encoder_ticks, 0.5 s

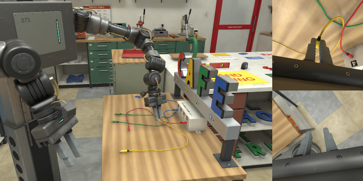R joints 86 45 -91 113 -72 -23 140, 558 -258 253, 39 10 -91, 26 -97 0, 28. L joints 63 54 -94 100 -46 -24 99, 509 342 72, 29 -14 -95, 43 90 0, 10. Torso joints 915. Base. Camera 950 -560 637, -50 78 -38, 84 54 0
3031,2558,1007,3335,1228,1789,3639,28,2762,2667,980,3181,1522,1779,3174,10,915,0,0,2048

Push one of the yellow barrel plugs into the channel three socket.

3029,2557,1006,3334,1229,1788,3638,28,2763,2637,1028,3099,1405,1679,3652,0,916,0,0,2048
